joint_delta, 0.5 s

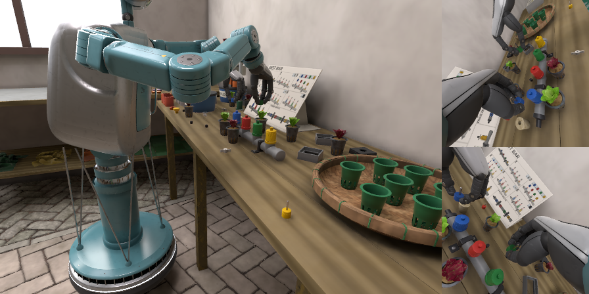R joints 89 31 -63 100 -115 76 -156, 583 -72 919, 0 0 -100, 77 64 0, 11, tips 15 34 124, 24 60 125, 6 60 125. L joints 106 41 -89 125 60 -72 62, 494 81 900, 0 0 -100, -89 46 0, 10, tips 15 -35 123, 23 -60 124, 6 -60 124. Torso joints 185. Base. Camera 437 -994 1078, 1 94 -34, 100 -1 1

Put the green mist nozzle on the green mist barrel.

R500500500501500501500489t501508498i499495498m500495498 L500500500501499499501490t500488496i499507498m500506497 B504543418
